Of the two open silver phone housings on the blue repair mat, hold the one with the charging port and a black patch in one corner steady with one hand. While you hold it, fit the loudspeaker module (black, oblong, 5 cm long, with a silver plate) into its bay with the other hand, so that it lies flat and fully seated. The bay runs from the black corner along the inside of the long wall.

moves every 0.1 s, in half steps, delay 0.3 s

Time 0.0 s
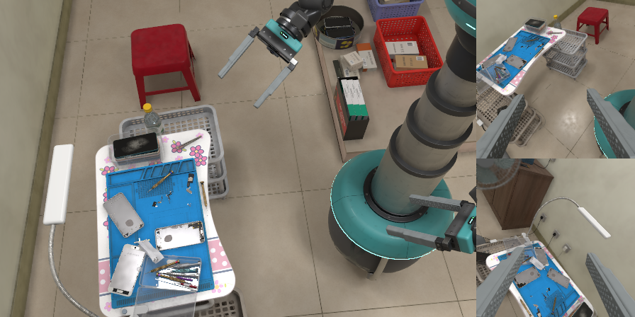C560 R493680391434537434425462554080e587647470 L571711339434558547565513575080e653665361

hold
R500502500 L500502500
R500508500e500508500 L500508500e500508500
R500516500e500518500 L500516500e500518500
R500524500e500526500 L500524500e500526500
R500530500e500532500 L500532500e500532500
R500538500e500538500 L500540500e500538500
R500546500e498542499 L500546500e498542499
R500554500e497542501 L500552500e498542499
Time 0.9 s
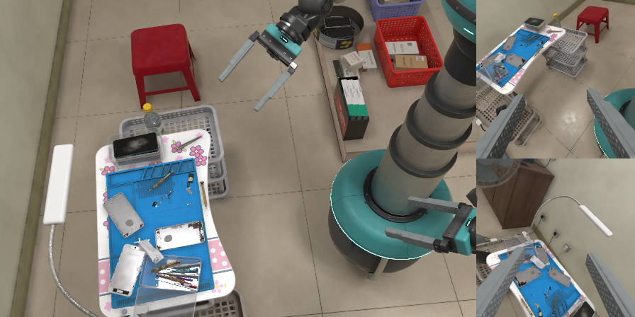C560 R493683391434537434425462554080e587650470 L571715339434558547565513575080e653668361

R500548500e497542501 L500548500e498542499
R500544500e500542500 L500544500e500542500
R500540500e500542500 L500540500e500542500
R500542500e500542500 L500542500e500542500
R500542500e500542500 L500542500e500542500
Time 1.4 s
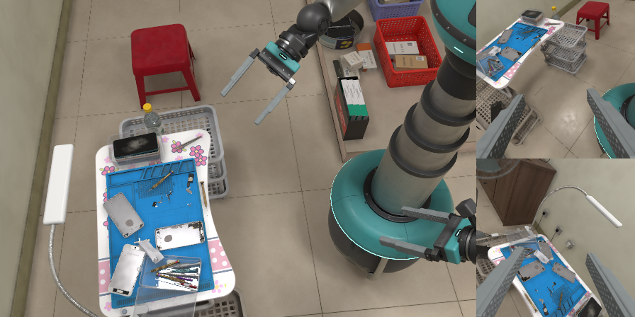C560 R493696391434536434425462554080e587661470 L571727339434558547565513575080e653679361

R500540500e500542500 L500540500e500542500
R500542500e500542500 L500540500e500542500
R500540500e500542500 L500540500e500542500
R500542500e500542500 L500544500e500542500
R500542500e500542500 L500542500e500542500
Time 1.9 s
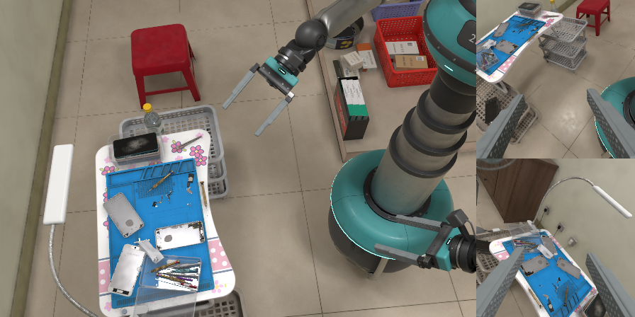C560 R493707391434536434425462554080e586672470 L571738339434558547565513575080e653690361

R500544500e500542500 L500544500e500542500
R500542500e500542500 L500542500e500542500
R500540500e500542500 L500540500e500542500
R500542500e500542500 L500540500e500542500
R500542500e500542500 L500540500e500542500
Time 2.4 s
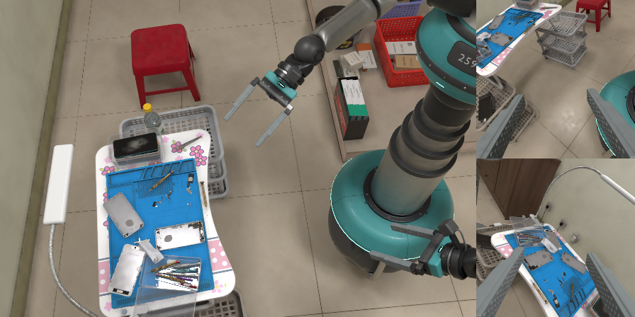C560 R493718391434537434425462554080e586684470 L571750339434558547565513575080e653701361

R500542500e500542500 L500542500e500542500
R500540500e501542498 L500542500e500542500
R500540500e501542498 L500542500e500542500
R500540500e500542500 L500542500e500542500
R500542500e500542500 L500540500e500542500
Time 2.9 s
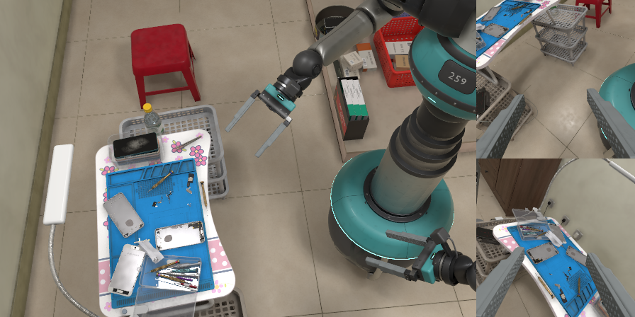C560 R493730391434537434425462554080e586695470 L571761339434558547565513575080e653713361

R500544500e500542500 L500542500e500542500
R500544500e500542500 L500544500e500542500
R500542500e500542500 L500542500e500542500
R500540500e500540500 L500540500e500542500
R500540500e502540501 L501540498e502542501
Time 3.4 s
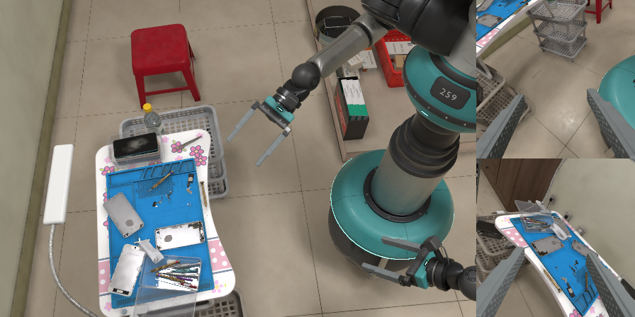C560 R493741391434537434425462554080e586706470 L571772339434558547565513575080e653724361

R500540500e502542501 L500540500e502542501
R500536500e503542499 L500536500e502542501
R500530500e506540499 L502530501e502540501
R502522501e503530499 L501522498e503530499
R500514500e502516501 L500514500e501518498
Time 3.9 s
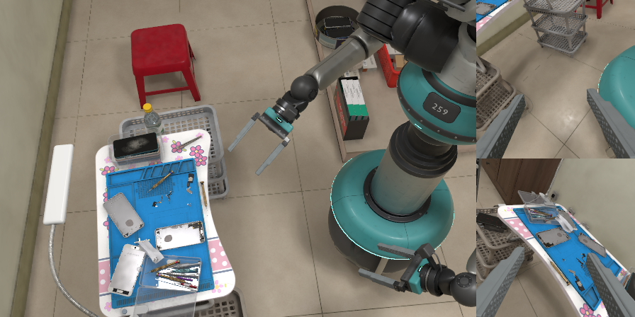C560 R493752391434536434425462554080e586717470 L571783339434558547565513575080e653735361

Re500506500
hold
hold
hold
hold
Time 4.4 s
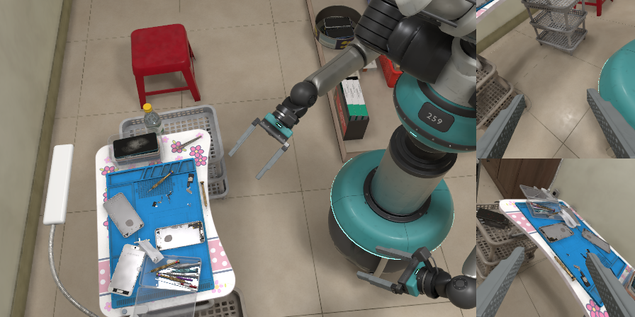C560 R493757391434537434425462554080e587724470 L571788339434558547565513575080e653742361

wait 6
Le520494477
L499502497e540486455
Le547480445
L500500500e543476444
L500498500e538472444
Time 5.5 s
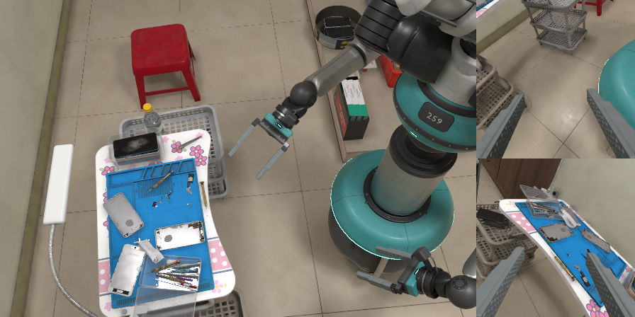C560 R493757391434537434425462554080e587724470 L571788339434559547565513575080e655741360

Le532470442
Le526470440
Le521468441
L498500499499500502500e515468442
Le511466445
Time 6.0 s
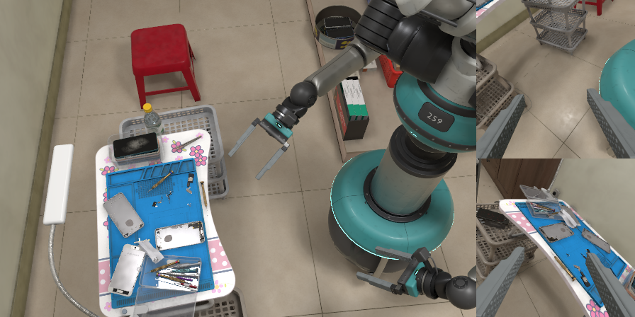C560 R493757391434537434425462554080e587724470 L571788339434559547565512575080e666735344

Le507468447
Le502468451
R498502499501498498460 L497498498500500500460e497474459
R491506492502494497460 L487496498500498500460e493488478
R481512482506488492460 L471494500503494499460
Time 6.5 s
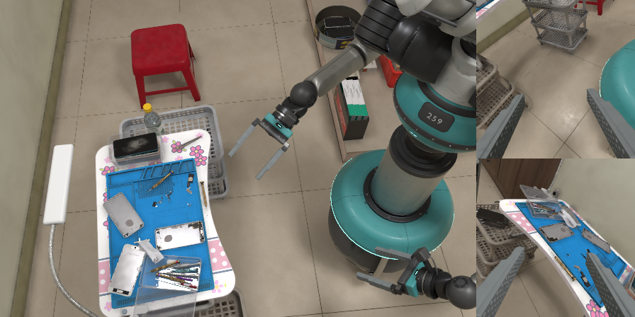C560 R493757391434537434425462554080e587724470 L571788340434558547565513575080e669726329

R473520469510482485460 L450488502503488499460
R466524462514476483500 L430484500503484499468
R463526458515472481500 L408480500504482501500
R461526458515472481500 L396478499504478501500
R461526458515472479500 L393476497504476501500
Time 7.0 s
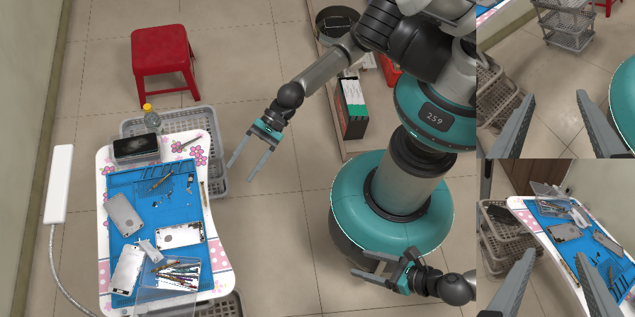C560 R489760386444545430417465544047e577725471 L563786339431558544560512579049e666724324

R461526458515472479500 L393476500504476501500
R461526461515472481500 L392476499506476499500
R463524462515472481500 L392476499506476499500
R463524462515474481500 L395476498503476499500
R462524460515474481500 L395476498503476499500
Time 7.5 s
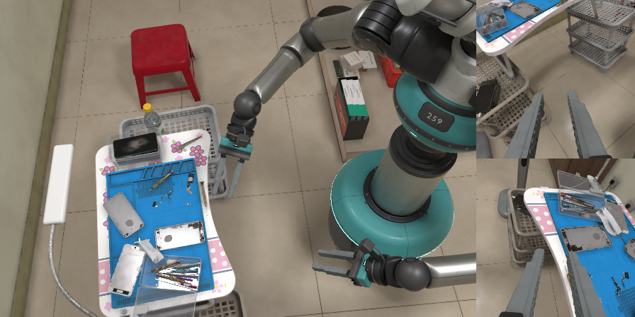C560 R479767375473563427404478516030e543722469 L535780340424556532544508590030e649733326

R464524461515472481500 L395476498506476499500
R468518466512476482500 L395476498506476499500e404498531
R476512474509482487500 L395476498504476501500e403488528
R484508484507490493500 L402478498504478501500
R493504493504496498500 L415482500503482499500
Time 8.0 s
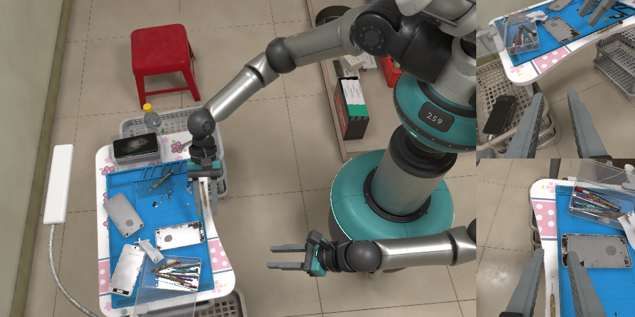C560 R469774365503574433401494489030e520719450 L506774339419556518523503597030e625738335

L433484498503484499500
R500500500500500500500 L457488499502490501500
L477494499500494500500
L490498500
L497500501
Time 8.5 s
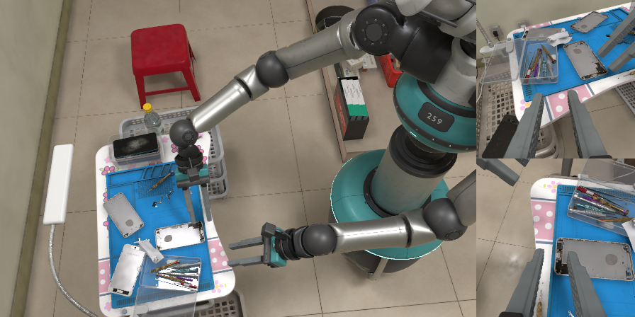C560 R466775362511577437402500482030e514718437 L484769339417556505506500600030e601733344

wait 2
R500508500500500500479
R500518500
R500526500
R499530502
R499528502
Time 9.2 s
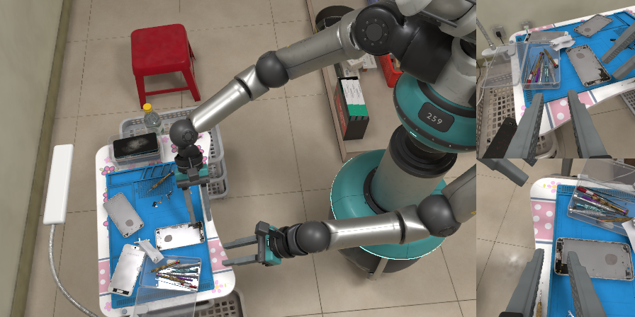C560 R466776362511577437402500482028e514718437 L482768339417556504505500600030e598732345

R500522500
R500516500
R500514500
R500510500
R500506500
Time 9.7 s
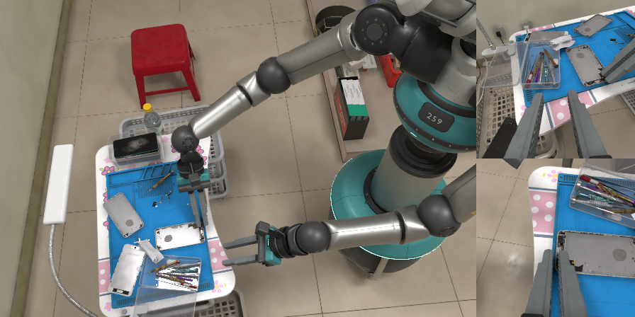C560 R466783362511577437402500482007e515720434 L482768339417556504505500600030e598732345

hold
hold
R500504500500500500493
hold
R497504501
hold
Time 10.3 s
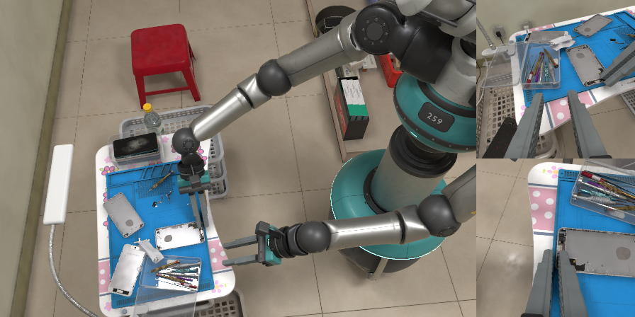C560 R466785362511576437402500482007e515720433 L482768339417556504505500600030e598732345

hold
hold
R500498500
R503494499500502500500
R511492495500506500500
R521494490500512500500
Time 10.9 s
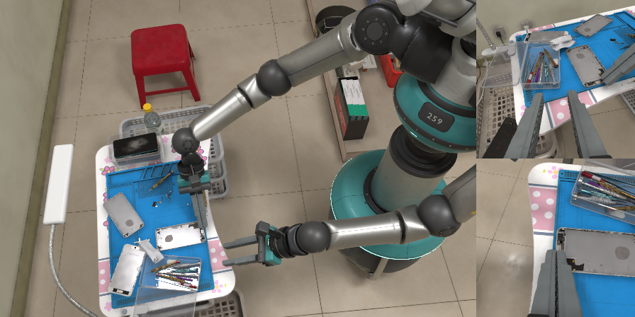C560 R466785362512576436402500482001e515720433 L482768339417556504505500600030e598732345

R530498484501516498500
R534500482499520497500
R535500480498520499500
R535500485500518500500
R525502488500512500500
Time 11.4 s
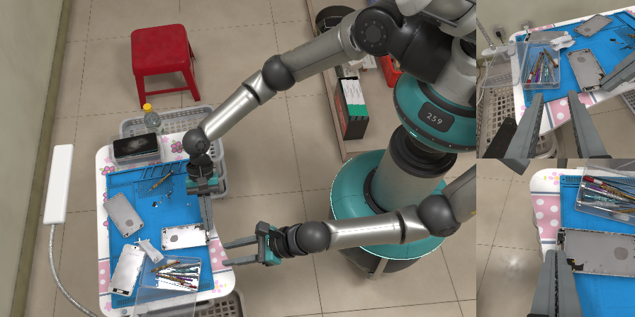C560 R471783359506577436400501491001e518722438 L482768339417556504505500600030e598732345

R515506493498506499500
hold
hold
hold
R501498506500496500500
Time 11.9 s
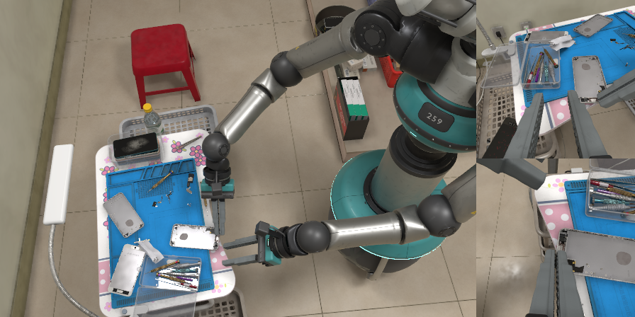C560 R477784356499576435400501503002e523725443 L482768339417556504505500600030e598732345

R503498509500490500500
R504498512500488500500
R502500511500490500500
R502502508500494500500
R501502503500496500510
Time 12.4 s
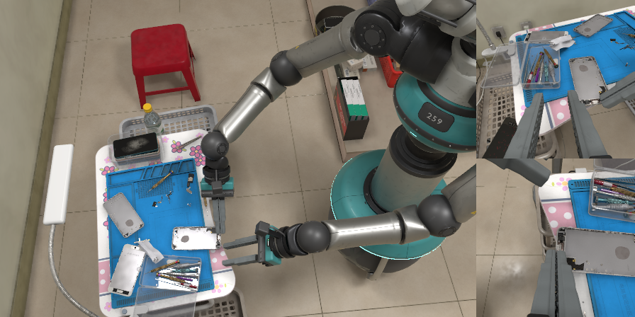C560 R478784358502576435400501499001e523725444 L482768339417556504505500600030e598732345

hold
R500500500
hold
hold
hold
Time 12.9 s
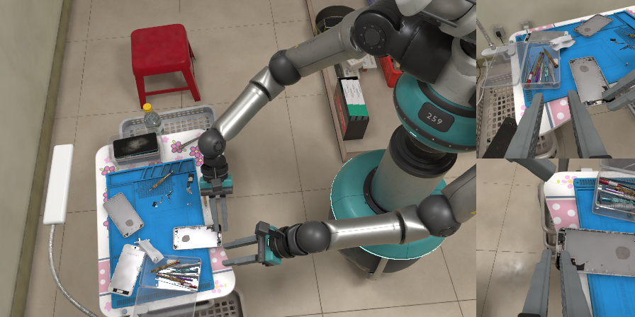C560 R478784359505576435400501494011e522724444 L482768339417556504505500600030e598732345

R500490500
R500480500502500501534
R498470503503492502500
R496466509505480506500
R492474519511462512500
R492490526518446517500
R487498530520436521500
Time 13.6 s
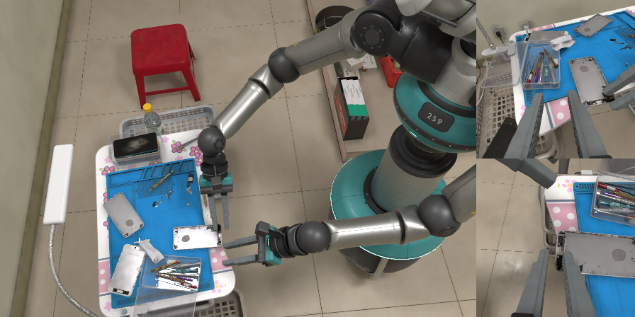C560 R478780359506577436400501492022e521723445 L482768339417556504505500600030e598732345

R486500531521434522500 L500500500502500501496
R485498533521434522500 L498500503502502508500
R484498535520432524500 L497500505501504513500
R481498535519432522500 L497498508502504518500e513508506
R482500534520432521500 L496496509501506523500e513508502
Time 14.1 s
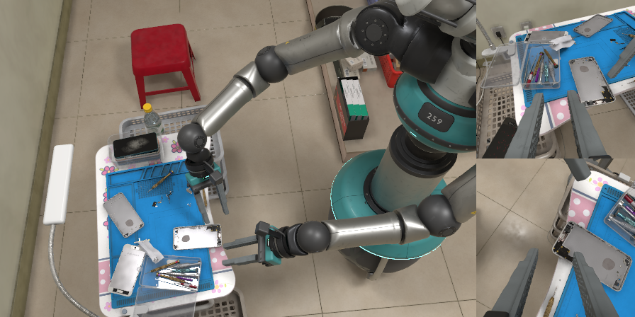C560 R475777366519587455416490446045e513716439 L482768339417556504505500600026e598732345

R482500534519432518500 L495494511502506526500e513504487
R483500532517434514500 L495494507501506523500
R485498526512444511500 L495494507502504518500
R488498518508458506500 L495494504501504516500e500486461
R489500517505466503500 L493488514503506514500e491470443
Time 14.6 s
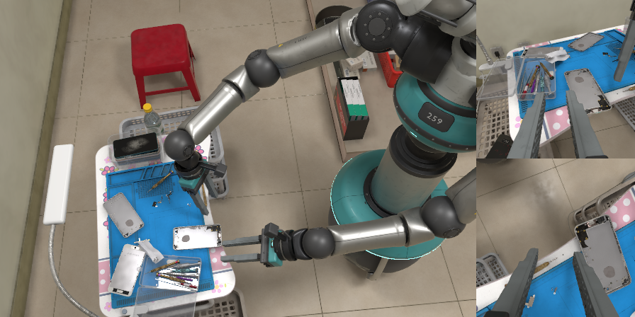C560 R470777375520597484466492406045e507710431 L480767341409540509509499600026e601733344

R490500515506466502500 L495494507502504511500e482454427
R488500521508456503500 L498502503502498511500e472446438
R485500526511442502500 L496502502501498513500e462448460
R484500528510438500500 L493496503500498507500e472466481
R487502523508446496500 L493498503499496497500e492492497
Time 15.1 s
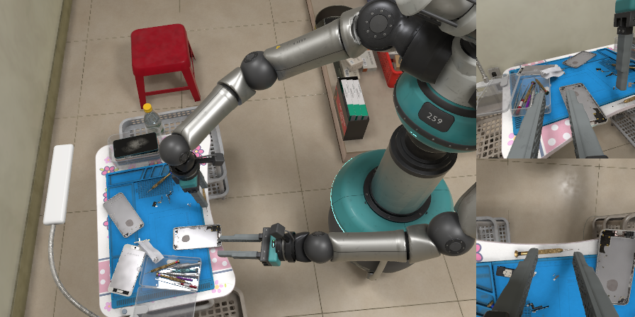C560 R467777381517599500507499400045e505707427 L479766344404527513513500599026e600727332

R488500521508454496500 L495500507500494490500e502504504
R485500521509454494500 L493498510499494487500e494494498
R484500523508448491500 L492502509501494484500e477470487
R483500525508442491500 L493508507501492481500e464454485
R482500529510436490500 L493516507499488480500
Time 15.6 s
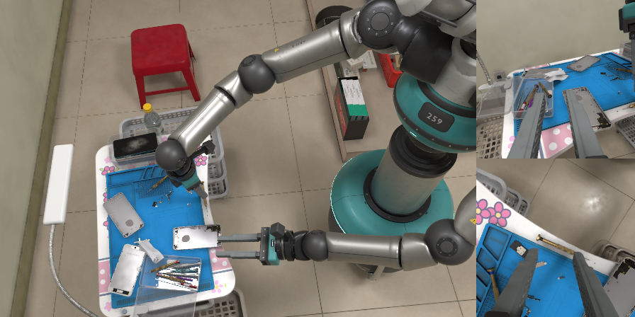C560 R463777387514598515553506416045e503705423 L478766344403525509509500600026e595721327

R480502530511432488500 L492524512499488480500
R478502529511432488500 L491532513499490484500
R479500527510436490500 L491536516501492488500
R485500521508452491500 L494534515501494491500
R491500513506470495500 L495524511499494494500
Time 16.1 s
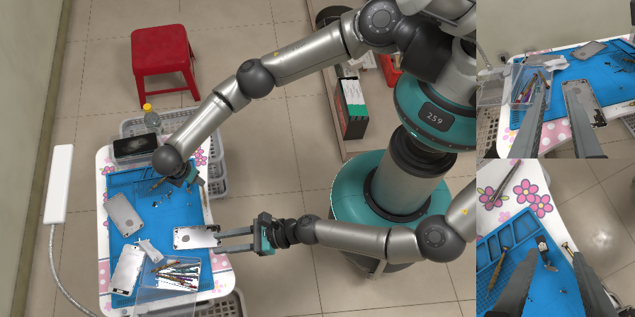C560 R459777394510595531590505456045e503703417 L476769346408540501501500600026e587711326

R495500504501486498500 L498512506499496497500
R499500502500496500500
hold
hold
R500508500500500500476 L501514503501500498488
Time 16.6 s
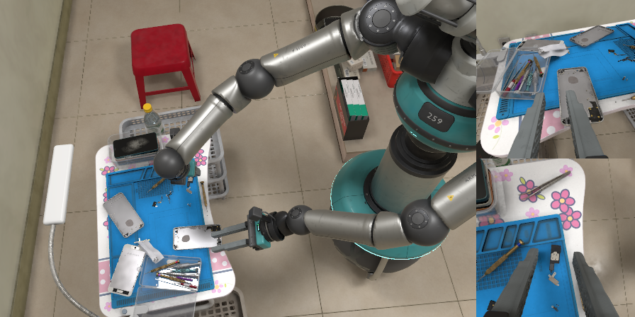C560 R455777399503592539600500493045e502702417 L474776350411546496496500600026e582712334

R502518501498500499500 L502528504501502498486
R503526502497502501500 L502532504499500497500
R503530502 L502528501501500496500
R502526501 L501522503
R500520500 L501520498499498497500
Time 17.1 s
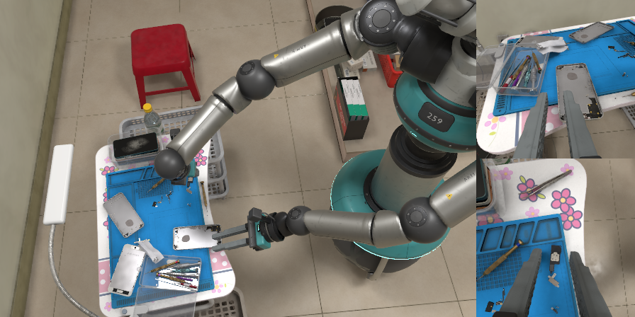C560 R455779399503592539600500493032e503703417 L474779350412547497496500600015e582714336

R500518500 L500512500
R499516502
Le495494497
R500506500
Le492490497
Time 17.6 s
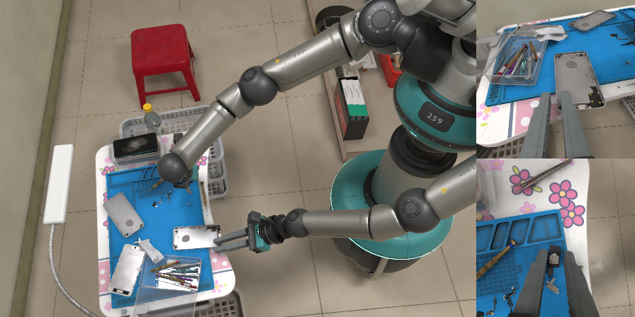C560 R456786399503593538600500492021e504705414 L475784350413549496495500600012e582716342

hold
hold
hold
L500502500500502500488
hold
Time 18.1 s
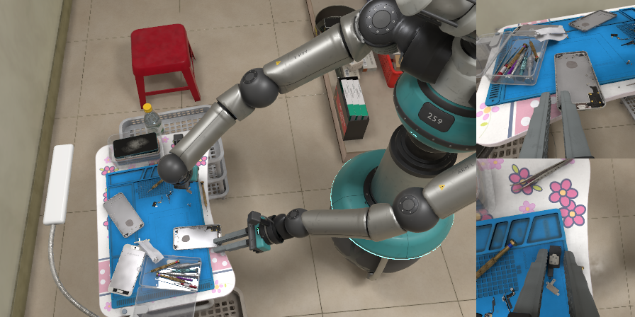C560 R456786399503592538600500492021e505706413 L475784350413549496495500600012e580715342

hold
hold
hold
hold
R497504501
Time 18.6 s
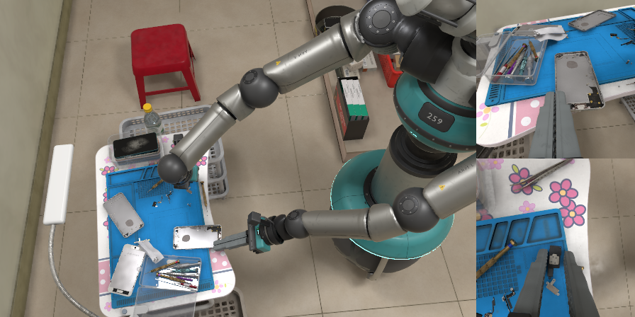C560 R456786399503592538600500492021e505706413 L475784350413549496496500600001e580715342

R494502501
R490502500
R489502502499500502500
R492506502
R494508501
R494508501
R494508501499500502478
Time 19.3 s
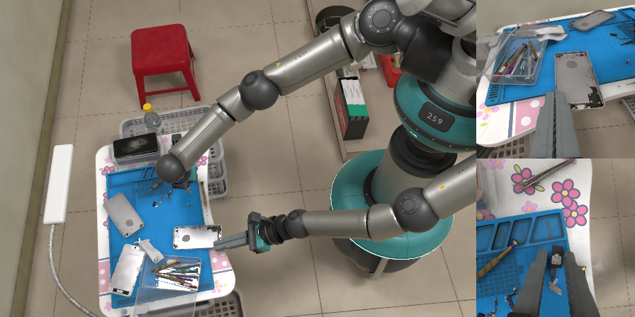C560 R455786399504593538600499492022e505705411 L475784350413549496496500600001e581715341

hold
hold
hold
hold
hold
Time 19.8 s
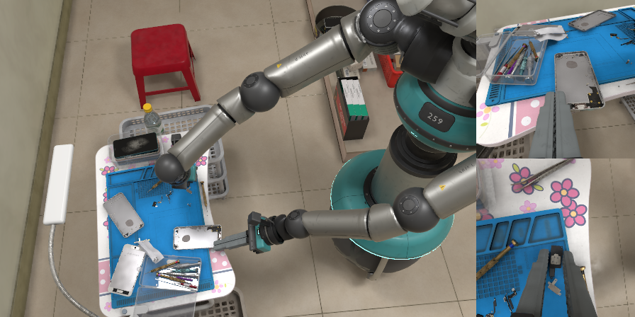C560 R455786399505593538600498492015e505705410 L475784350413549496496500600001e580715342

R492504502
R494502501499498504510
R494502501499500504500
R499502502501500503500
R499506502
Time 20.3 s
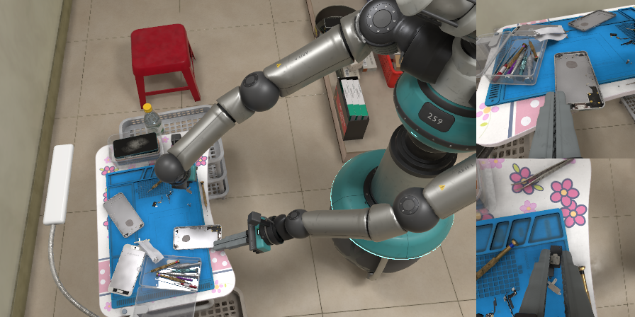C560 R455786399504593537600498492016e505705410 L475784350413549496496500600001e580715342

R499508502
R500508500500500500492
R500508500500500500476
hold
hold
